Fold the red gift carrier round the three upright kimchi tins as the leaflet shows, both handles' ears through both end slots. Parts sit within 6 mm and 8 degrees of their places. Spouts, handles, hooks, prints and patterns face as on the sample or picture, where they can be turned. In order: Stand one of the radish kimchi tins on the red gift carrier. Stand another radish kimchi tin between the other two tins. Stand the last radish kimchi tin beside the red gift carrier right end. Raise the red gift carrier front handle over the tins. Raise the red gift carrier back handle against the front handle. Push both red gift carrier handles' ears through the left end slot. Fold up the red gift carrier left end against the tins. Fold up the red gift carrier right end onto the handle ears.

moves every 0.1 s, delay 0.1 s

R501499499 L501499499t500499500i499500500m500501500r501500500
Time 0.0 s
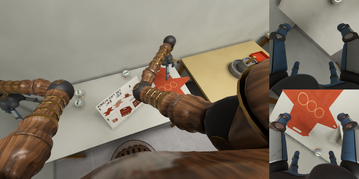C561 R560709419500600500405500469195t500390679i609500679m500609679r391500679e513645326 L313702327500600500595500531195t500610679i610500679m500390679r390500679e417625316

R501499499500501501500t500506500i494500500m500494500r506500500 L503498502501501500500t500494500i494500500m500506500r506500500
R501498500500503502500t500512500i489500500m500489500r511500500 L507497506501503499500t500488500i488500500m500512500r512500500
R502497502501505504500i489500500m500489500r511500500 L515496513502506497500t500489500i488500500m500512500r512500500
R502495505501508506500t500509500i489500500m500489500r511500500 L523495521504509495500t500491500i489500500m500511500r511500500
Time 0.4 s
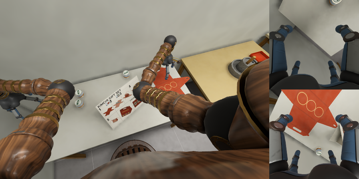C561 R560709420498600500404498472183t500399679i601500679m500601679r399500679e513645327 L315701329502600501596498528182t500601679i601500679m500399679r399500679e418624316

R503493507501511508500t500506500i489500500m500489500r511500500 L531495529506512494500t500494500i489500500m500511500r511500500
R503493508501513510500t500505500i489500500m500489500r511500500 L536495534507514493500t500495500i489500500m500511500r511500500e512492507
R503494509501514511500t500505500i489500500m500489500r511500500 L538497536508514493500t500495500i489500500m500511500r511500500e512492507
R503494510500514511500t500507500i489500500m500489500r511500500 L538500537509515493500t500493500i489500500m500511500r511500500e511494506
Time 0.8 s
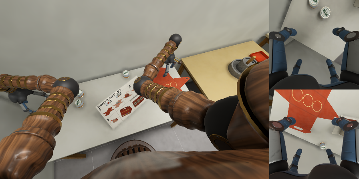C561 R560706423486599503402486489162t500407679i588500679m500588679r412500679e514640332 L329700343512599509599488509160t500593679i588500679m500412679r412500679e423623318

R502494510499514510500t500508500i489500500m500489500r511500500 L538502537509515494500t500492500i489500500m500512500r511500500e510496505
R502494509499513510500t500508500i489500500m500489500r511500500 L538501537509514494500t500491500i488500500m500512500r512500500e510495504
R502494509499513511500t500508500i489500500m500489500r511500500 L538501537510514494500t500491500i490500500m500510500r510500500e508495504
R502495509498513511500t500509500i489500500m500489500r511500500 L538502536511515494500t500491500i495500500m500505500r505500500e507496503
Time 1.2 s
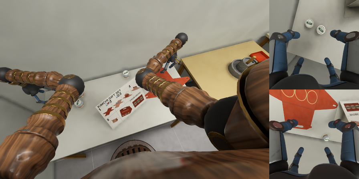C561 R561704428471595506405471509140t500416679i576500679m500576679r424500679e516634340 L346700360523596518597480485137t500583679i575500679m500426679r425500679e429621320

R502495509498512510500t500509500i488500500m500488500r512500500 L535502533510513495500t500491500i497500500m500503500r503500500
R502495508498511509500t500509500i488500500m500488500r512500500 L531502529509511496500t500491500i498500500r502500500
R502496505498508507500t500509500i488500500m500488500r512500500 L524502522508509497500t500499500i491500499m500509499r509500499
R501497502498505505500t500511500i487500500m500487500r513500500 L515501514506506498500t500490499i478500497m500521497r522500497
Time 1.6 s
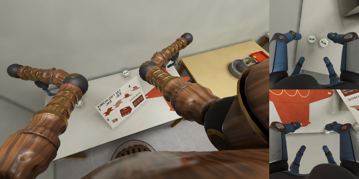C561 R561702432460591509413459525118t500426679i564500679m500564679r436500679e521628347 L359701373532591525591477465124t500573679i571500679m500429679r429500679e434620321

R500498501499503503500t500512500i487500500m500487500r513500500 L507500506t500498500i498500500m500502500r502500500
Rt500512500i494500500m500494500r506500500 Li507500501m500493501r493500501
Rt500513500i494500500m500494500r506500500 L499500499501500499500
Rt500513500 Li507500500
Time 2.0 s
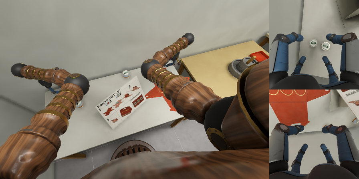C561 R561702433455589509416455531091t500440679i550500679m500550679r450500679e523626349 L364702378535589527589478459112t500568679i563500679m500437679r437500679e435620321

Rt500504499i492500498m500492498r508500498 Lm500498500
Rt500512496i479500493m500479493r521500493
R500498498t500503499i497500499m500497499r503500499 L500499498
R500498497t500502501i505500502m500505502r495500502 L500498497
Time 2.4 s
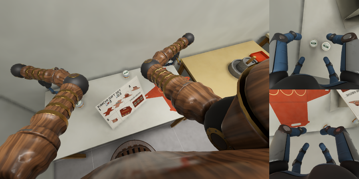C561 R561702433456589509416455530071t500451678i542500677m500542677r458500677e523626349 L363702378536589528588477459119t500569679i570500679m500430679r430500679e434620321

hold
Rt500499501i507500502m500507502r493500502
hold
hold
hold
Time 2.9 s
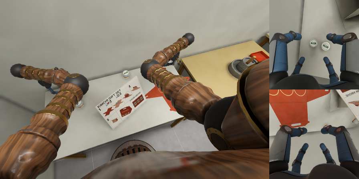C561 R561702433456589509416455530074t500453679i547500679m500547679r453500679e523626349 L363702378536589528588477459119t500569679i570500679m500430679r430500679e435620321

Le496509494
Le494520488
Le493524484
Le491523483
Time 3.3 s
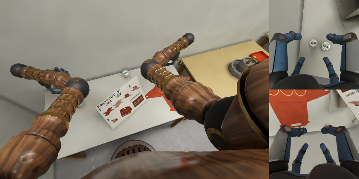C561 R561702433455589509416455530074t500453679i547500679m500547679r453500679e523626349 L363701377536589528588477459119t500569679i570500679m500430679r430500679e434624318

Le490521483
R500499498 Le489520484
Le489518484
Le488517484
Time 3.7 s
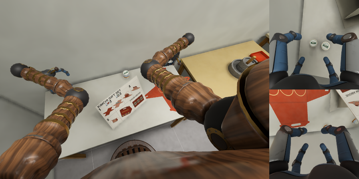C561 R561702433456589509416455530074t500453679i547500679m500547679r453500679e523626349 L363701378536589527588477459119t500569679i570500679m500430679r430500679e432634311

Le487516484
Le486515484
Le485513484
Le485511484
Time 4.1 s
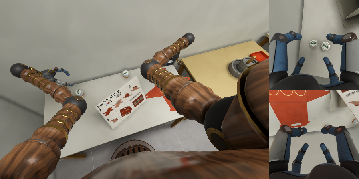C561 R561701433455589509416455530074t500453679i547500679m500547679r453500679e523626349 L363701377536589527588477459119t500569679i570500679m500430679r430500679e428642303

Le485510485
Le485510486
Le484509486
Le484507487
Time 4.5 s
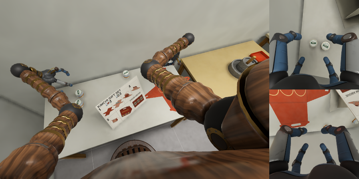C561 R561702433456589509416455530074t500453679i547500679m500547679r453500679e523626349 L363701378536589527588477459119t500569679i570500679m500430679r430500679e422648296

L500499499e484505487
Le484505488
Le484504489
Le484504489
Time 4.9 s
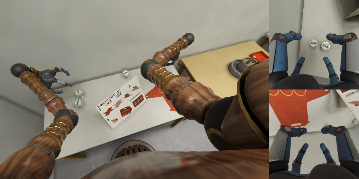C561 R561702433456589509416455530074t500453679i547500679m500547679r453500679e523626349 L363702378536589527588477459119t500569679i570500679m500430679r430500679e416652289

Le485502490
hold
hold
hold
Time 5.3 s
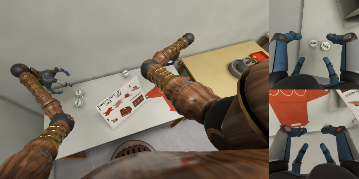C561 R561702433456589509416455530074t500453679i547500679m500547679r453500679e523626349 L363702377536589528588477459119t500569679i570500679m500430679r430500679e412654285

hold
Re507509496 L501499499
Re512519490
Re515521489
Re516519489
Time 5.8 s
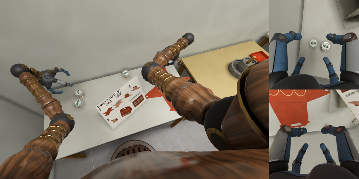C561 R561702433456589509416455530074t500453679i547500679m500547679r453500679e525630346 L363702377536589528588477459119t500569679i570500679m500430679r430500679e412654284

R501499499e517518490
Re517517490
Re517516490
Re518514491
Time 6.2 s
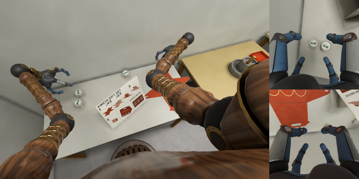C561 R561701433456589509416456530074t500453679i547500679m500547679r453500679e531639341 L363701378536589528588477459119t500569679i570500679m500430679r430500679e412654285

Re518512491
Re519511491
Re519511492
Re519510493
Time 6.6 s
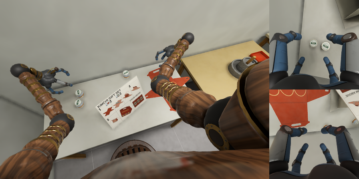C561 R561702433456589509416456530074t500453679i547500679m500547679r453500679e539645337 L363702378536589528588477459119t500569679i570500679m500430679r430500679e412654285

Re519508493
Re519507494
Re518506494
Re518505495
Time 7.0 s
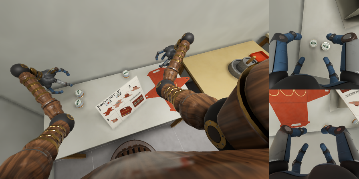C561 R561701433456589509416456530074t500453679i547500679m500547679r453500679e547650333 L363701378536589528588477459119t500569679i570500679m500430679r430500679e412654285

Re518504495
Re519504495
Re518503496
Re518502496
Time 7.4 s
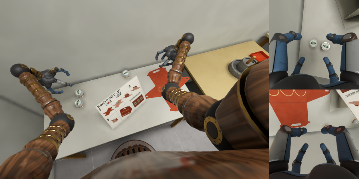C561 R561702433456589509416455530074t500453679i547500679m500547679r453500679e555653330 L363701378536589528588477459119t500569679i570500679m500430679r430500679e412654285

Re518502496
Re517501497
hold
hold
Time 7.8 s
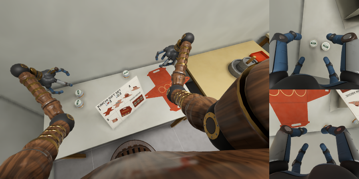C561 R561701433456589509416455530074t500453679i547500679m500547679r453500679e562654327 L363701378536589528588477459119t500569679i570500679m500430679r430500679e412654285

hold
hold
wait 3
Le496501501
hold
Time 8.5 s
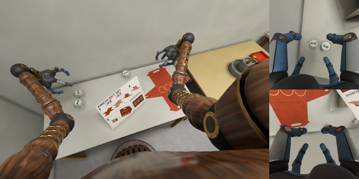C561 R561701433456589509416455530074t500453679i547500679m500547679r453500679e563654327 L363701378536589528588477459119t500569679i570500679m500430679r430500679e412654285

Re503503502 Le497502503
L500498499
R500499498e500504503 Le498503504
Re499505504
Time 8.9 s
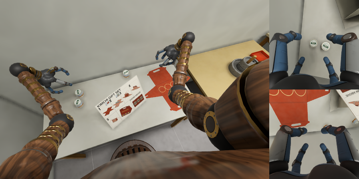C561 R561700433456589509416455530074t500453679i547500679m500547679r453500679e564654327 L363700378536589528588477459119t500569679i570500679m500430679r430500679e411654285

hold
Re500504505 Le498503505
Re500506505 Le497505505
Re500507505 Le497506505
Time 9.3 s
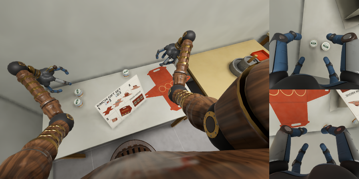C561 R561696433456589509416455530074t500453679i547500679m500547679r453500679e563654328 L363696378536589528588477459119t500569679i570500679m500430679r430500679e411653285

Re500505505 Le497505505
Re500506505 Le498505505
Re500507505 Le498506505
Re500507506 Le497507505
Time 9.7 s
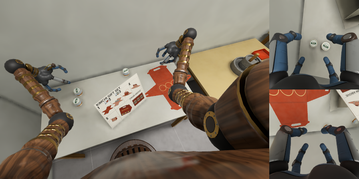C561 R561693433456589509416455530074t500453679i547500679m500547679r453500679e563654328 L363692378536589528588477459119t500569679i570500679m500430679r430500679e411653286

Re500508506 Le497507506
Re500508506 Le497507506
Re500508506 Le497507506
Re500508506 Le497507506
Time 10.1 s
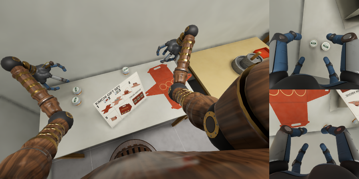C561 R561687433456589509416455530074t500453679i547500679m500547679r453500679e563653330 L363687378536589528588477459119t500569679i570500679m500430679r430500679e410652287

Re500508506 L499498499e495508505
Re500509507 Le489510500
R500498499e501509507 Le482512494
Re507509505 Le479512491
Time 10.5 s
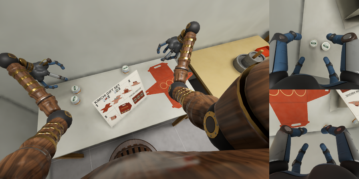C561 R561681433456589509416455530074t500453679i547500679m500547679r453500679e563651331 L363681378536589528588477459119t500569679i570500679m500430679r430500679e408651288

Re513510503 Le478511490
R500498499e517510503 Le478511491
R500499499e520510502 Le479510493
Re520510502 Le481509495
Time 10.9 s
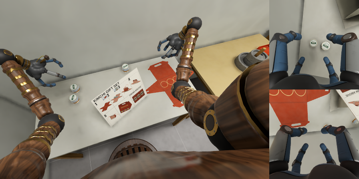C561 R561675433456589509416455530074t500453679i547500679m500547679r453500679e568651332 L363675378535589528589477459119t500569679i570500679m500430679r430500679e400651283

Re518509503 Le482509495
Re517508504 Le482508496
Re516508504 L500499499e483507497
Re515507504 Le484507498
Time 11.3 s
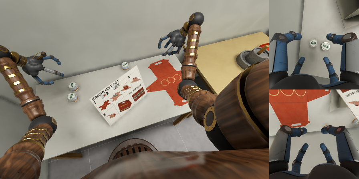C561 R561668433456589509416455530074t500453679i547500679m500547679r453500679e576648333 L363668378535589528589478459119t500569679i570500679m500430679r430500679e392649280

Re514507504 Le485506498
Re514506504 Le485506498
Re513506504 Le485506499
Re512506505 Le486506500
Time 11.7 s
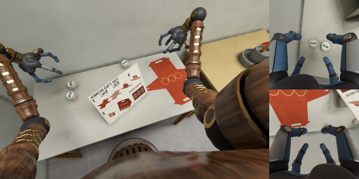C561 R561662433456589509416455530074t500453679i547500679m500547679r453500679e583645334 L363661378536589528589477459119t500569679i570500679m500430679r430500679e386646278

Re511506505 Le487505500
Re511505505 Le488504500
Re510505504 Le488504500
Re510505505 Le489504500
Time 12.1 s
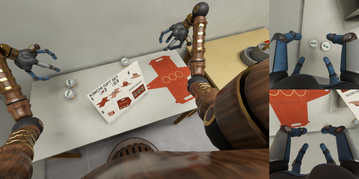C561 R561655433456589509416455530074t500453679i547500679m500547679r453500679e588642335 L363655378536589528588477459119t500569679i570500679m500430679r430500679e380643277

Re509504505 Le490504501
Re508504505 Le490504501
Re507504505 Le490503501
Re507504504 Le491503501
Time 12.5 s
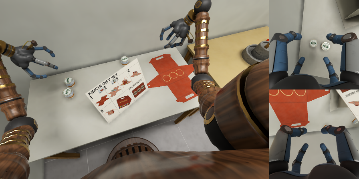C561 R561649433456589509416455530074t500453679i547500679m500547679r453500679e592639336 L363649378536589528588477459119t500569679i570500679m500430679r430500679e376640276

Re507503504 Le492503502
Re506503504 L500500498e493503502
Re505502504 Le493502502
Re505502504 Le493501502
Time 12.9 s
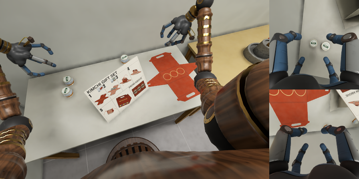C561 R561644433456589509416455530074t500453679i547500679m500547679r453500679e596636338 L363644378536589528588477459119t500569679i570500679m500430679r430500679e372637276

Re505502504 Le494501502
Re504502503 Le494501502
Re504502503 Le495501502
R500500498
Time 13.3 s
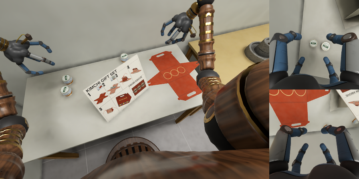C561 R561641433456589509416455530074t500453679i547500679m500547679r453500679e598634339 L363641378536589528588477459119t500569679i570500679m500430679r430500679e370635276

Re502501503 L500500499e496501502
Le495501502
hold
hold
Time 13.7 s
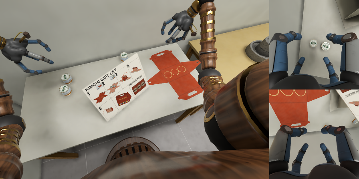C561 R561638433456589509416455530074t500453679i547500679m500547679r453500679e599632339 L363638378536589528588477459119t500569679i570500679m500430679r430500679e368633276

Re503499502 Le497499502
hold
hold
hold
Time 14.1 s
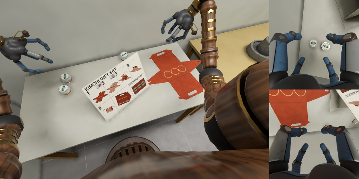C561 R561636433456589509416455530074t500453679i547500679m500547679r453500679e600631340 L363636378536589528588477459119t500569679i570500679m500430679r430500679e367631276

hold
hold
R500506502500500498500e505497501 L501505497499500501500e498500499
R501514505500500497500e511493501 L502511494498501503500e495501494
R501525509499500494500e517488501 L504520491497502505500e492502487
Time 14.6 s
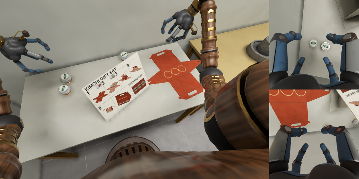C561 R561637434456590509416456530074t500453679i547500679m500547679r453500679e601630340 L363637378535589527589477459119t500569679i570500679m500430679r430500679e367631276

R502534512499500492500e519482502 L506528488496502507500e489501482
R503544515498500490500e515480505 L507537484495503509500e486500477
R504548517498501489500e503485509 L507541482494503509500e484496476
R503550518498501488500e490492513 L507544482493503509500e482492478
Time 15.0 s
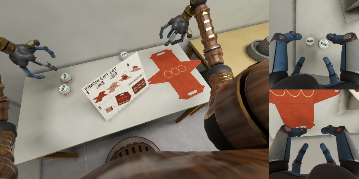C561 R562649438465593507412465531074t500453679i547500679m500547679r453500679e609624340 L365647374528593522589483458119t500569679i570500679m500430679r430500679e362632267

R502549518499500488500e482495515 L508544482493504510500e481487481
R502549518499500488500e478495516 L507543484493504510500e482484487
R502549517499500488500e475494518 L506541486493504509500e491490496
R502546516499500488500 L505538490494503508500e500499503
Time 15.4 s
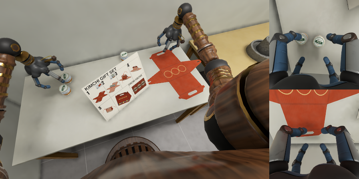C561 R564674448483599503407483532074t500453679i547500679m500547679r453500679e603621346 L368669366512599510589494454119t500569679i570500679m500430679r430500679e354628258

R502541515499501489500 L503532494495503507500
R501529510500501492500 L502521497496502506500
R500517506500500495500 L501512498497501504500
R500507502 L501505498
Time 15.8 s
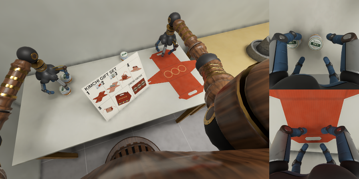C561 R566691454497600500406497533074t500453679i547500679m500547679r453500679e593618352 L369682363502600502587499451119t500569679i570500679m500430679r430500679e355628259

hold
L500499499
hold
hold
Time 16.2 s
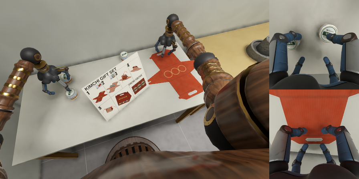C561 R566694455500600500406500533074t500453679i547500679m500547679r453500679e592618353 L369684362500600500587500450119t500569679i570500679m500430679r430500679e356628260

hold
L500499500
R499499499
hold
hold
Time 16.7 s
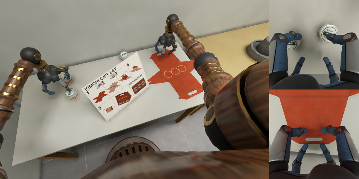C561 R566694455500600500406500533074t500453679i547500679m500547679r453500679e591618353 L369684363500600500587500450119t500569679i570500679m500430679r430500679e356628260

hold
R501502499 L504500497
R501506499 L509500494
R500511498 L516500489
R500513498 L522501485
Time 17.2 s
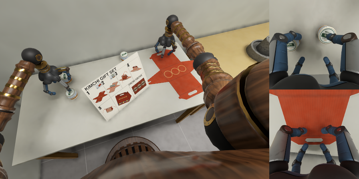C561 R566696455500600500406500533074t500453679i547500679m500547679r453500679e591618353 L372684361500600500587500450119t500569679i570500679m500430679r430500679e356629259

R500512498 L525502483e501505493
R501509498 L524502483e493495494
R500506498 L517500487e494493497
R499503498 L511500492e499498499
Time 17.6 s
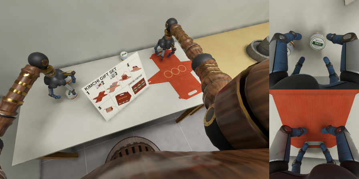C561 R566701455500600500406500533074t500453679i547500679m500547679r453500679e589620353 L382685355499600500587501450119t500569679i570500679m500430679r430500679e356631255

L505500496
R500502499
R500502499
hold
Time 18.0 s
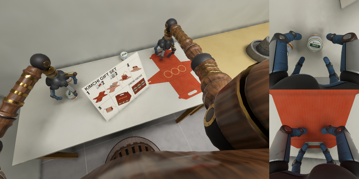C561 R566702455500600500406500533074t500453679i546500679m500547679r453500679e589619354 L384686354500600500587500450119t500569679i570500679m500430679r430500679e355631254

R501502497 L501500499t500497500i497500500m500503500r503500500
R505502494499499499500 L501505499t500491500i492500500m500508500r508500500
R509502491497498498500 L501511500t500488500i488500500m500512500r512500500
R508501487498497499500i502499501 L501518500t500488500i488500500m500512500r512500500
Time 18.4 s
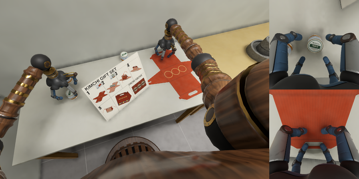C561 R567702454501600498405502532074t500453679i546501679m500547679r453500679e589619353 L384687354500600500587500450110t500564679i566500679m500435679r434500679e356631254

R506501482499496499500 L501523500t500487500i488500500m500512500r512500500
R505502477500495500500 L501519499t500487500i488500500m500513500r513500500
R503502476500495500500i501500500 L500512498t500487500i488500500m500513500r513500500
R500502473499495500500m501500500 L500505499t500487500i488500500m500513500r513500500
